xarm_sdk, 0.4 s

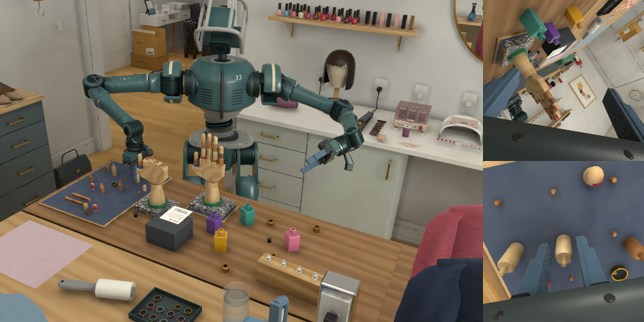R 320 -343 40, 0 0 -100, 89 -45 0, 30. L 545 304 212, 37 -85 -38, 72 0 70, 100. Base. Camera 2016 -13 960, -89 5 -45, 4 100 3
right.set_servo_cartesian([320.4, -343.4, 39.7, 179.9, 0.0, 63.4])
right.set_gripper_position(234)
left.set_servo_cartesian([545.4, 304.5, 211.8, 118.4, 37.5, 41.4])
left.set_gripper_position(771)
base.move(0.0, 0.0, 0.0)

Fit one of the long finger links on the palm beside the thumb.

right.set_servo_cartesian([320.5, -343.4, 39.6, 179.9, 0.0, 63.4])
right.set_gripper_position(2)
